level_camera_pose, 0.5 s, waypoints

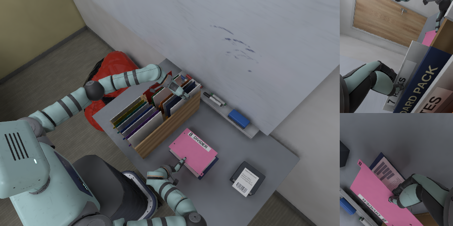R -5 1041 258, 70 6 71, -2 100 -6, 0, tips 14 33 104, 18 42 105, 5 42 105. L 11 889 534, 50 86 5, -64 33 69, 0, tips 12 -33 104, 18 -44 105, 3 -47 105. Base. Camera 1872, -7 89 45, 100 8 0
R499760314570506571498600494000t500500500i500500500m500500500 L503722384550586505436533569000t500500500i500500500m500500500 B500500500

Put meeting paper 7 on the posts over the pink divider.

R499761314572503570503600493000t505530483i497480489m499490494 L503700383531592525432503573000t502485494i499510496m500506497
